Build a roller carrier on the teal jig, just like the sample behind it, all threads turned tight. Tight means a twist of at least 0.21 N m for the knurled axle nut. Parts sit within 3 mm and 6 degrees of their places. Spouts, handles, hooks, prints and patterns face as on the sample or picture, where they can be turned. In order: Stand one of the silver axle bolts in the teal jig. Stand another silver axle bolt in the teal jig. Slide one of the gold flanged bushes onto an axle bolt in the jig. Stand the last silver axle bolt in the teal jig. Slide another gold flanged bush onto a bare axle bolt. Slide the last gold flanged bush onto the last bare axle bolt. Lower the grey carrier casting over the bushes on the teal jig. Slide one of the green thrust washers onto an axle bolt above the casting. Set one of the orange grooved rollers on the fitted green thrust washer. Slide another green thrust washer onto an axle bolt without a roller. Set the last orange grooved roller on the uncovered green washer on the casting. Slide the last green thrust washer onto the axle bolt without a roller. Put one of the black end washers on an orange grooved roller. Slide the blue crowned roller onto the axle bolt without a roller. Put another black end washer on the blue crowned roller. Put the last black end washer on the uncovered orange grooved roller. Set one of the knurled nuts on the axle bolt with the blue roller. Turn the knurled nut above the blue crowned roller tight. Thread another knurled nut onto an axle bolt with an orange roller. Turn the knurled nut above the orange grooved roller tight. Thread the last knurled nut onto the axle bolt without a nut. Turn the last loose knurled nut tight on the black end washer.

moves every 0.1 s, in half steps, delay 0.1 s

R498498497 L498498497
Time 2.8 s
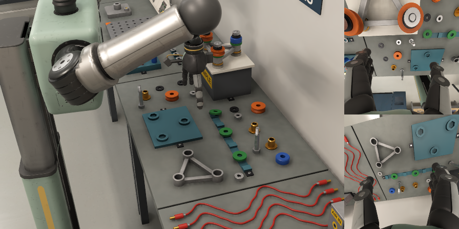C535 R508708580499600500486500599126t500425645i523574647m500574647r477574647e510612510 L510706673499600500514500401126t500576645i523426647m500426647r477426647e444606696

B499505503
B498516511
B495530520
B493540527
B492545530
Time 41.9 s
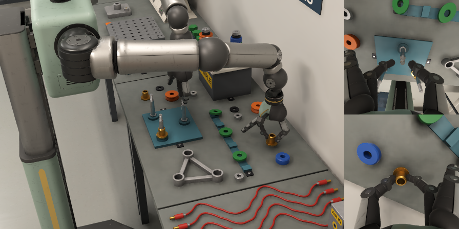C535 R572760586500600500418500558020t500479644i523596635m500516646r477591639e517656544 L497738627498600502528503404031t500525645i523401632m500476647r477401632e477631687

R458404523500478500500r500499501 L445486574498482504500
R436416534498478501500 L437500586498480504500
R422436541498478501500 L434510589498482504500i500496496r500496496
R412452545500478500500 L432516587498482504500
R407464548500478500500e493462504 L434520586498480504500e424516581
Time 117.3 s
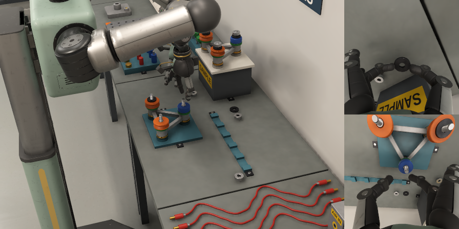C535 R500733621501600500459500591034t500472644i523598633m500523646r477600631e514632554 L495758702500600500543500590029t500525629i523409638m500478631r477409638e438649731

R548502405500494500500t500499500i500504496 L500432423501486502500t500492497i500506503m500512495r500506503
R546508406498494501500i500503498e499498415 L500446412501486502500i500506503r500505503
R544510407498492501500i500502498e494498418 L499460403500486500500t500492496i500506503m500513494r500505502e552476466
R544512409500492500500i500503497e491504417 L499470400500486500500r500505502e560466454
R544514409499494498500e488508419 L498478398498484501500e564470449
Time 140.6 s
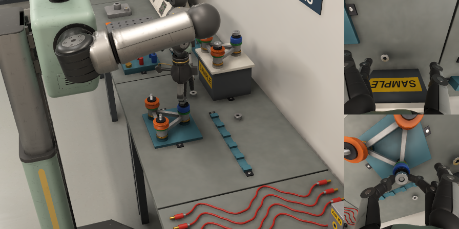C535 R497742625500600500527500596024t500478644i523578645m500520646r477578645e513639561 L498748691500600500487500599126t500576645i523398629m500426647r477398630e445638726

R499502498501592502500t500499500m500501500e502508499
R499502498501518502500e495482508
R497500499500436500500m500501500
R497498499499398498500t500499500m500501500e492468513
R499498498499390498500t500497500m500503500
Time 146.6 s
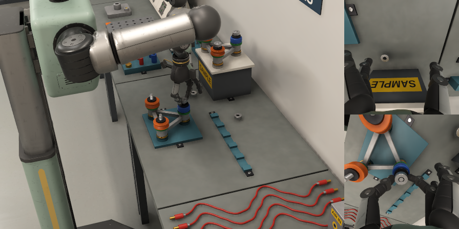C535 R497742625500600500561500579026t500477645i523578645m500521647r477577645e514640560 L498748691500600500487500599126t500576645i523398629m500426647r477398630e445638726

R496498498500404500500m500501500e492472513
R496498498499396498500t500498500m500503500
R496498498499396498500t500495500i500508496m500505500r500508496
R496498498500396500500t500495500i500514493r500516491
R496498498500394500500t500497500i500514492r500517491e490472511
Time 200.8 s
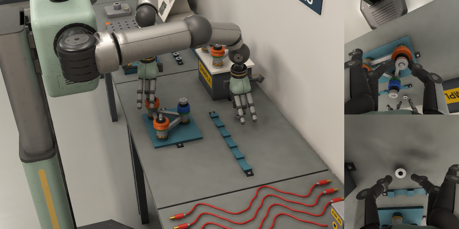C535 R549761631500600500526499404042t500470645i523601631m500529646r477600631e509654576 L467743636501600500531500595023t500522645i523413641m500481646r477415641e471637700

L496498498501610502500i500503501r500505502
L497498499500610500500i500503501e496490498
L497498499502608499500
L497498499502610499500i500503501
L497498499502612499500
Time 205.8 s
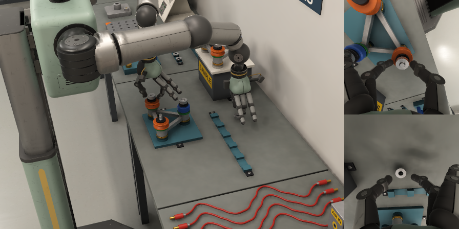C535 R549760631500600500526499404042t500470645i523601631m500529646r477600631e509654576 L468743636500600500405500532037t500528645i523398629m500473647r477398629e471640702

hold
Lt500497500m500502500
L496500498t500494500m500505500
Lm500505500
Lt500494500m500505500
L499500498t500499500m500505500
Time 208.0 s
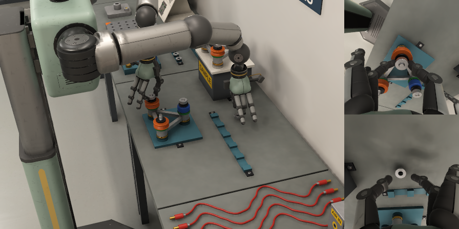C535 R549761631500600500526500404042t500470645i523601631m500529646r477600631e509654576 L467743636500600500579500561024t500522645i523416643m500480646r477420644e471636700

L497498499500602500500
L497498499502604499500i500499499r500501500e499490496
L497498499502604499500
L497498499502602499500
L497498499502602499500i500502501r500502500e500492500
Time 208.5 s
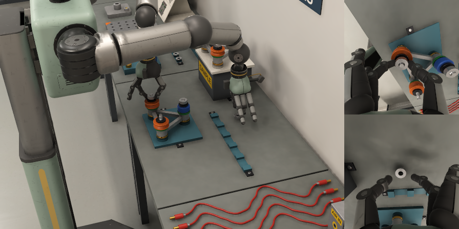C535 R549760631500600500526500404042t500470645i523601631m500529646r477600631e509654576 L467743637500600500595500470024t500522645i523416643m500480646r477421645e471634699

L497498499502604499500
L500498500502602499500
L500498500500602500500e496490498
L499498498500598500500
L499498498502574499500
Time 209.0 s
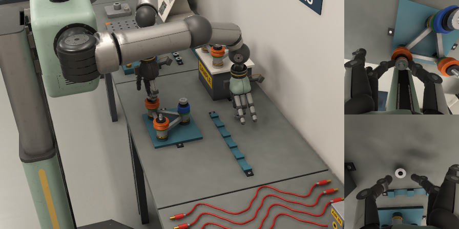C535 R549761631500600500526499404042t500470645i523601631m500529646r477600631e509654576 L467743637500600500529500404024t500522645i523418643m500480646r477423645e471632698

L499498498502546499500
L499498498500522500500
hold
hold
L497498499500528500500t500480492i500501500m500527488r500498500
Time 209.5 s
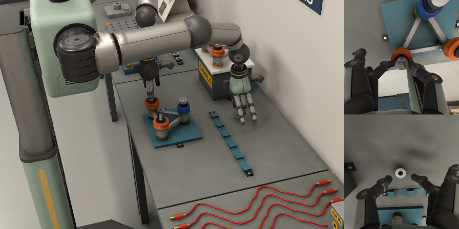C535 R549760631500600500526500404042t500470645i523601631m500529646r477600631e509654576 L467743637500600500500500400024t500522645i523418644m500480646r477423645e471631698

L499498498500552500500t500471486m500540477r500497499
L499498498502538499500t500467483i500501500m500544472r500499500
L499498498502514499500i500503501
L497498499500504500500m500544471r500501501
Lm500545471
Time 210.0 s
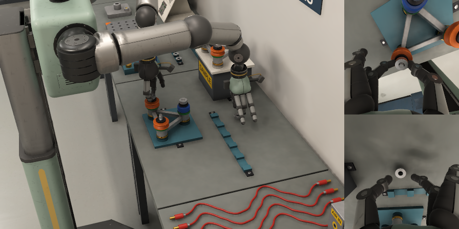C535 R549761631500600500526500404042t500470645i523601631m500529646r477600631e509654576 L467743637500600500475500403022t500521644i523420644m500481646r477421644e472631697

hold
L499498498500504500500
L499498498500524500500e499492498
L499498498500542500500
L499498498500532500500
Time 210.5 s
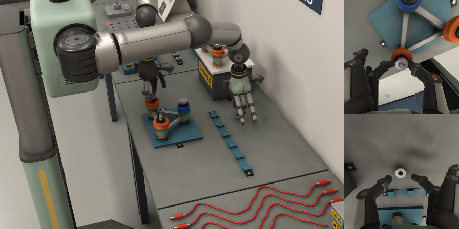C535 R549760631500600500526500404042t500470645i523601631m500529646r477600631e509654576 L467743637500600500463500407022t500521644i523421645m500481646r477422645e472630697

L497498499500512500500
hold
hold
L499498498500510500500
L499498498500516500500
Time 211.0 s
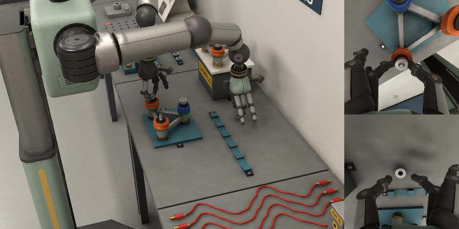C535 R549761631500600500526500404042t500470645i523601631m500529646r477600631e509654576 L467743637500600500454500411022t500521644i523421645m500481646r477422645e472629697

L497498499500512500500
hold
hold
L499498498502510499500
L499498498502516499500
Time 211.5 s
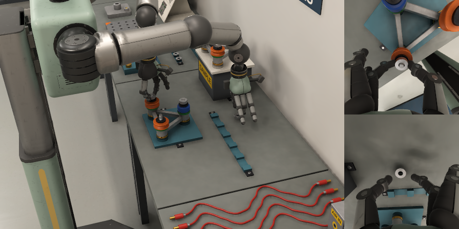C535 R549761631500600500526500404042t500470645i523601631m500529646r477600631e509654576 L467743637500600500448500415022t500521644i523421645m500481646r477422645e471629697

L499498498500512500500
hold
hold
R497510499 L497496499500498500500t500475489m500536481
R496524501t500501500i500502498r500502498 L497496499500496500500t500491497m500513495
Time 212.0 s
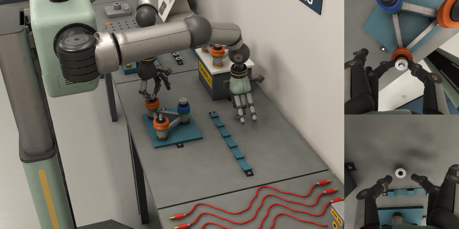C535 R549761631500600500526500404042t500470645i523601631m500529646r477600631e509654576 L468743637500600500443500418022t500521644i523421645m500481646r477422645e472629697

R496526501t500504500m500496500 L499496498500498500500t500501500m500500501
R497522499 Lm500499500
R498516497502500499500t500504500m500496500e498528504
R498510497t500504500m500496500e498526501 L497496499t500500499m500500499
Rt500504500m500496500 Lt500502499m500498499
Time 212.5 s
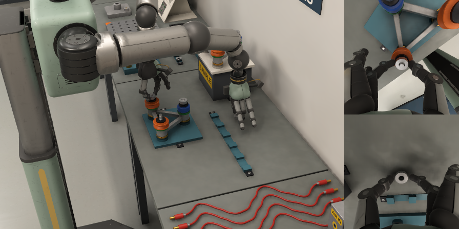C535 R548767631500600500526500404034t500473645i523600632m500525646r477600632e507659578 L468743637500600500445500417027t500523645i523421645m500479647r477422645e472629697

Rt500504500m500496500 L499492498t500506500i500492496m500493500r500492496
R496498498t500504500m500496500 L497476499t500508500i500484491m500492500r500486492
R496498498t500504500m500496500 L498460501i500484490r500486492
R496494498t500502499i500502498m500496499 L502446511t500503500i500485490r500487491
R496488498t500506498i500499500m500490497r500500499 L507440526i500490493r500489492
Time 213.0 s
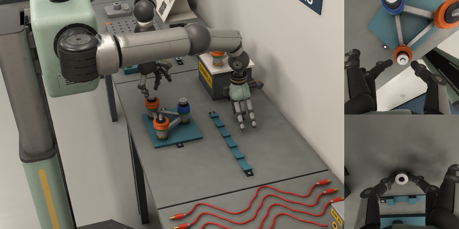C535 R548767631500600500527500404027t500477645i523600632m500521647r477600632e508660577 L468737637500600500445500417042t500531645i523407636m500471646r477408638e469625698

R498472497500494500500t500510497i500496503m500483494r500497503 L515450552i500493495r500491493e439464556
R496452498500486500500t500510497i500495504r500494504 L520472568e436482563
R490428495500476500500t500512496i500496503m500483494r500494504 L519492559
R479412490500468500500i500497502r500494504 L511506536i500499499r500499499
R464408481500464500500i500498501r500493504 L506506513
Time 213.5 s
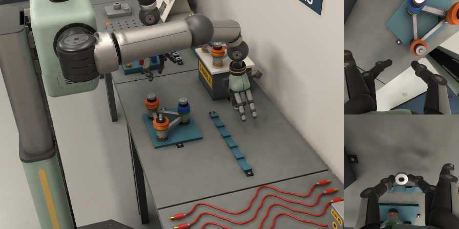C535 R547755631501600500539500408024t500478644i523591639m500520646r477592637e510652574 L472729652500600499445500417043t500531645i523398630m500471646r477398630e455618711

R446416473500462500500i500499500r500493504
R430434469499464503500r500493504 L498498497r500498498
R418450465499464503500i500503498r500493504
R409464464498464501500r500493504 L497500499
R408472462500464500500
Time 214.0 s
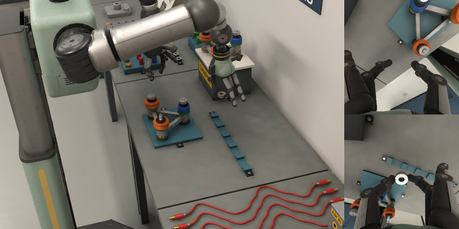C535 R530737623500600500568500427024t500478644i523585643m500520646r477582643e513633559 L473729653500600500444500417043t500531645i523398629m500471646r477399631e454619713

R407480460500464500500
R404486460498464501500
R404488460498462501500
R407490460498464501500
R406494461499464503500
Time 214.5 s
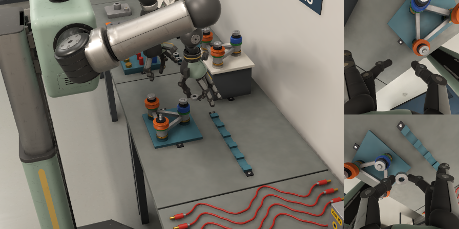C535 R505732613501600500589499455024t500478644i523586642m500520646r477579645e513625548 L473730653500600500445500417043t500531645i523398629m500471646r477399631e454620713

R404498462499464503500
R406502461500464500500
R411506462500464500500e497494509
R431514471498464501500
R455520482498466501500
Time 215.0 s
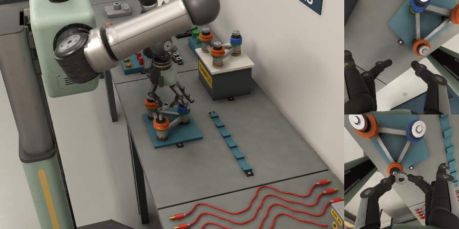C535 R481733603501600500599499488024t500478644i523586642m500520646r477579645e512623547 L473730653500600500445500417043t500531645i523398629m500471646r477399631e454620713

R477516491500478500500
R492508495
R499502498
hold
hold
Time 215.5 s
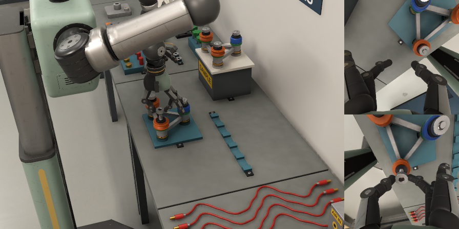C535 R477736601501600500600499501024t500478644i523586642m500520646r477579645e512625550 L473730653500600500445500417043t500531645i523398629m500471646r477399631e454620713

R499502498m500482493
R500506500
R500510500
R499510498
R498508497
R499508498
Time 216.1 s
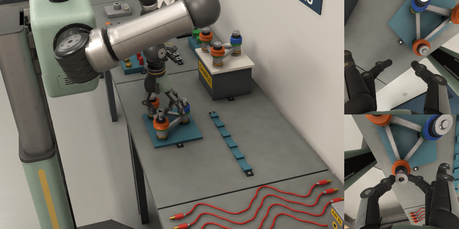C535 R477738601500600500600500501024t500478644i523586642m500519646r477579645e513626551 L473730653500600500445500417043t500531645i523398629m500471646r477399631e454620713

R497512499
R497512499
R499510498
R499506498500508500500
R498504497501546502500
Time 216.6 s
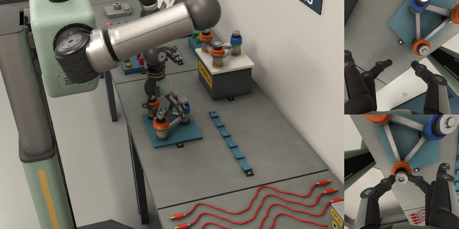C535 R477741601500600500600500501024t500478644i523586642m500519646r477579645e513629552 L473730653500600500445500417043t500531645i523398629m500471646r477399631e454620713

R498502497501586502500
R499502496500604500500e504514495
R498504497500610500500
R497502495500610500500
R497502495501610502500
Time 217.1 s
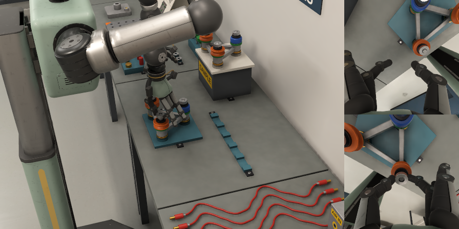C535 R477742601500600500575500433024t500478644i523587642m500519646r477579645e514632550 L473730653500600500445500417043t500531645i523398629m500471646r477399631e454620713

R495502496501610502500e505514492
R495502496500610500500
R496502498500610500500
R494502499501610502500
R496502498501610502500e501516497
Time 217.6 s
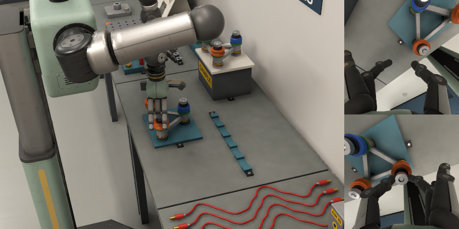C535 R477741601500600500482500402024t500478644i523587642m500519646r477579645e515636549 L473730653500600500445500417043t500531645i523398629m500471646r477399631e454620713

R496502498500610500500
R494502499500610500500
R496502501501608502500
R497502499501610502500e498496501
R497502499500610500500e497482509
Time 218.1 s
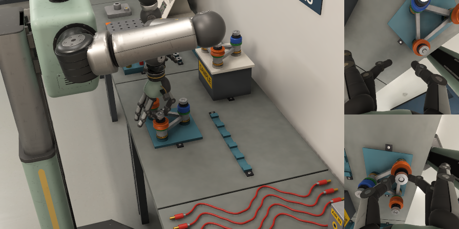C535 R476742601500600500407500464024t500478644i523587641m500519646r477579645e516640548 L473730653500600500445500417043t500531645i523398629m500471646r477399631e454620713

R497502499500610500500
R496502501501610502500e501510497
R498502501503610501500
R500502500502610499500
R497502499500610500500e499492506
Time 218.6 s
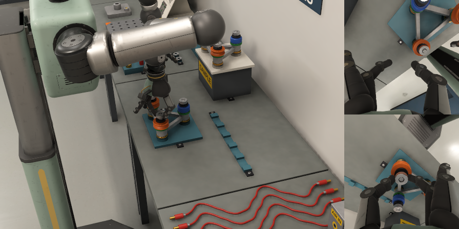C535 R476742601500600500420500561024t500478644i523587641m500519646r477579645e516639548 L473730653500600500445500417043t500531645i523398629m500471646r477399631e454620713

R498502501501610502500e495484508
R500502500501610502500
R499502498501610502500t500510497i500501499m500486495
R499502498501610502500t500503499i500501500m500495499e503514491
R500502500502596499500t500499500m500501500
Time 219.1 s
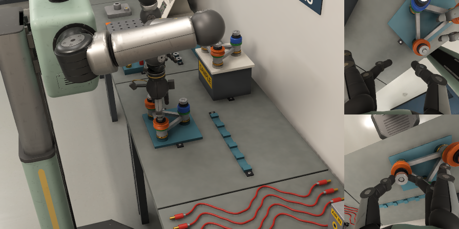C535 R476742601500600500510500599024t500478644i523587642m500519646r477579645e516639548 L473730653500600500445500417043t500531645i523398629m500471646r477399631e454620713

R499502498502520499500i500501499
R497502499500436500500t500499500m500501500
R497500499499398498500i500499501m500501500e499486506
R497498499499390498500t500497500i500498502m500503500
R497496499500390500500t500497500i500499501m500503500
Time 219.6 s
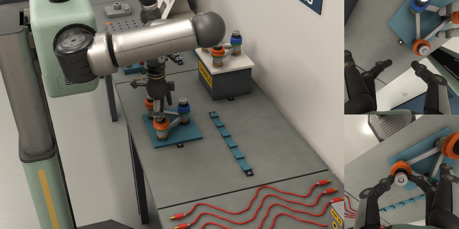C535 R476742602500600500505500600028t500475645i523587641m500521646r477579645e516639549 L473730653500600500445500417043t500531645i523398629m500471646r477399631e454620713

R496498498500392500500t500497500i500501500e495484503
R498498497499392498500t500498500
R498498497499388498500t500499500i500506496m500501500r500508496
R498496497500388500500i500510493m500502500r500514492
R498498497500390500500i500507495r500514492e495484503
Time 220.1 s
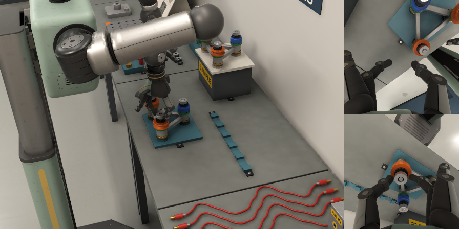C535 R476742601500600500417500555035t500472645i523587642m500524646r477580645e515635550 L473730653500600500445500417043t500531645i523398629m500471646r477399631e454620713

R498498497499390498500i500509493r500512492
R498498497499390498500i500509493r500509493
R497500499500388500500i500507494r500508493e497486502
R499500498500390500500i500504496r500507494
R501498497499390498500i500503497r500507494
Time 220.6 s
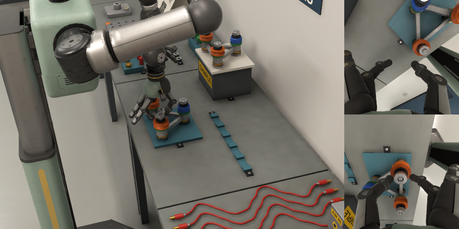C535 R476742601500600500410500457036t500472645i523600632m500526646r477597634e514631551 L473730653500600500445500417043t500531645i523398629m500471646r477399631e454620713

R501498497499390498500r500504496
R499498498500390500500i500503498e495482503
R499498498500388500500
R499500498499390498500i500504497r500501499
R499500498500390500500i500502498
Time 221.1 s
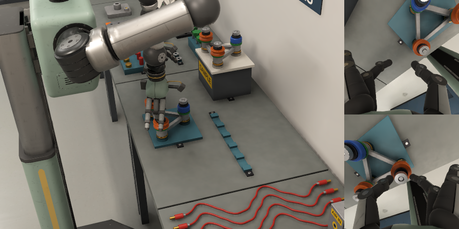C535 R476742601500600500492500400036t500472645i523600631m500526646r477602630e512626553 L473730653500600500445500417043t500531645i523398629m500471646r477399631e454620713

R501498497500390500500e492480503
R499498498500390500500t500501500m500499500
R497498499499390498500t500504500m500496500
R499500498500398500500
R499500498500436500500t500504500m500496500
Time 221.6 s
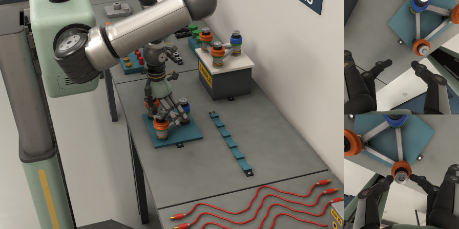C535 R477742601500600500582500442034t500473645i523600632m500525646r477603629e510622555 L473730653500600500445500417043t500531645i523398629m500471646r477399631e454620713

R500498500502476499500t500504500m500496500
Rt500504500m500496500
Rt500499500m500496500
R499500498500508500500t500503499m500496499r500499501
R498500497500546500500t500508497i500500499m500488496r500496504e502504499
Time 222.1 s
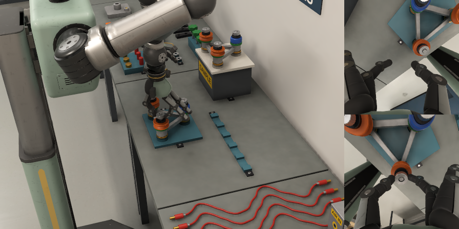C535 R477742601500600500595500468027t500476645i523600632m500521647r477603629e510621555 L473730653500600500445500417043t500531645i523398629m500471646r477399631e454620713

R496500498500588500500t500515495i500497502m500481492r500494505
R496500498501606502500t500515495i500494504m500480492r500494505
R499498498501610502500t500515495i500495504m500479491r500494505
R498498497500610500500i500497502r500494505e506512491
R496498498500610500500r500493505
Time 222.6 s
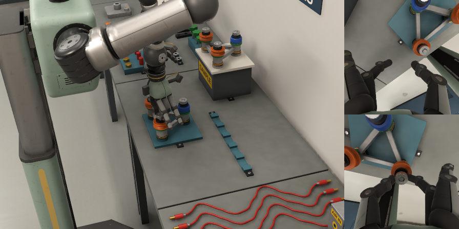C535 R477742601500600500547500412023t500478644i523591639m500519646r477596634e512625553 L473730653500600500445500417043t500531645i523398629m500471646r477399631e454620713

R497498499500610500500i500499501m500479492
R497500499500610500500i500497502e507512493
R497498499503610501500i500496502r500495503
R496498498502612499500i500498501r500495503
R497500499500610500500i500498501r500495503
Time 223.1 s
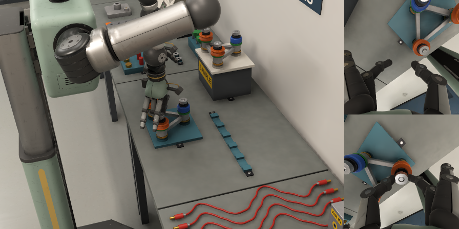C535 R476742601500600500448500415023t500478644i523587641m500519646r477589640e513629552 L473730653500600500445500417043t500531645i523398629m500471646r477399631e454620713

R497498499501610502500i500497502r500496502e503514493
R497498499501610502500
R497498499500610500500
R498498501500610500500r500497501e503514498
R498500501502612499500i500501499
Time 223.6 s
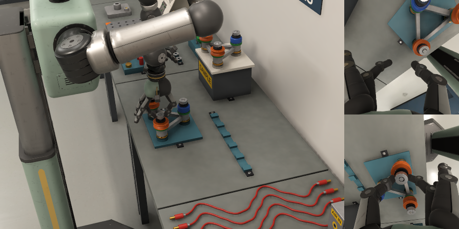C535 R476742601500600500400500501023t500478644i523584643m500519646r477583643e514633550 L473730653500600500445500417043t500531645i523398629m500471646r477399631e454620713

R497498499502612499500
R499498498501610502500i500500499r500497501e502512492
R500500500501608502500i500498501
R500498500500608500500i500496502
R499498498500608500500
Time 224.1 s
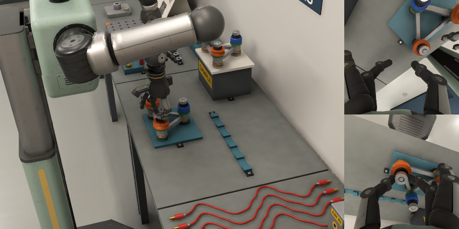C535 R477742602500600500451500587023t500478644i523583643m500519646r477578645e515637549 L473730653500600500445500417043t500531645i523398629m500471646r477399631e454620713

R499500498500610500500t500511497m500484494e505512492
R499500498502612499500t500504499i500501499m500494498
R499498498502596499500t500499500i500502499m500501500
R499498498500520500500
R497500499500442500500t500499500m500501500e498492501
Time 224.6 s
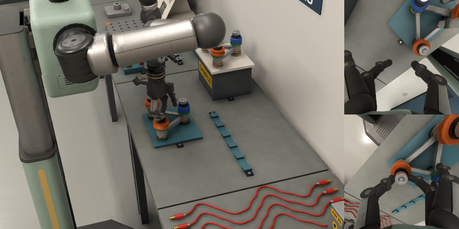C535 R477742601500600500546500589025t500477645i523581644m500520646r477578645e516641548 L473730653500600500445500417043t500531645i523398629m500471646r477399631e454620713

R497498499500404500500
R497498499500396500500t500498500m500503500
R497498499500398500500t500496500m500504500e498484501
R497498499499396498500t500496499m500503500
R496498498499396498500
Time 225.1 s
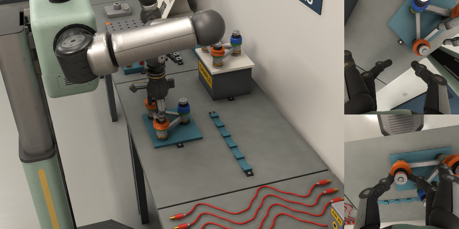C535 R476742602500600500470500595032t500474645i523583643m500523646r477578645e515638549 L473730653500600500445500417043t500531645i523398629m500471646r477399631e454620713

R496498498500394500500t500499500i500509495m500501500r500511494e497486502
R498498497500396500500i500513492m500502500r500517491
R499498496499396498500i500513492
R498498497499398498500i500509493r500513491e496484505
R498498497500396500500i500507494r500509493
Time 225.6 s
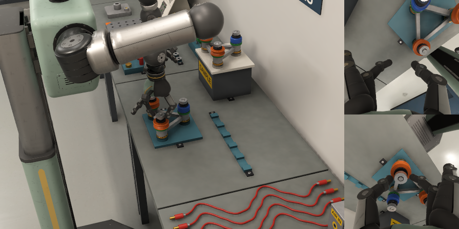C535 R476742601500600500404500529037t500472645i523594636m500526646r477593637e515634550 L473730653500600500445500417043t500531645i523398629m500471646r477399631e454620713

R498498497500398500500i500504497r500507494
R499498498499396498500e498488504
R499500498499398498500i500504497
R499500498500396500500i500504496r500503497e495484503
R499500498500396500500
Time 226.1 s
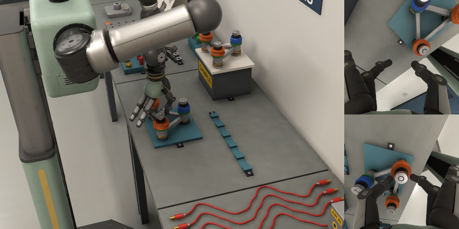C535 R476742601500600500422500437037t500472645i523600632m500526646r477600632e514630551 L473730653500600500445500417043t500531645i523398629m500471646r477399631e454620713

R501498497500396500500i500503497
R501498497499398498500i500503498
R501498497499396498500e494482506
R499498498500396500500i500503497
R497498499500396500500
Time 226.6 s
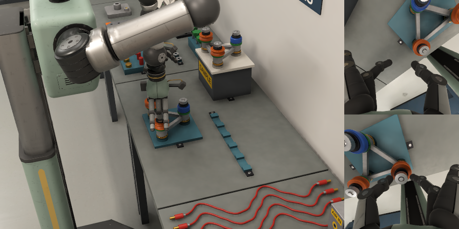C535 R477742601500600500509500400037t500472645i523601631m500526646r477600632e512626553 L473730653500600500445500417043t500531645i523398629m500471646r477399631e454620713

R497500499500396500500i500501499e494486506
R500500500500398500500
R500498500500396500500
R499500498500396500500e493484507
R499500498499396498500
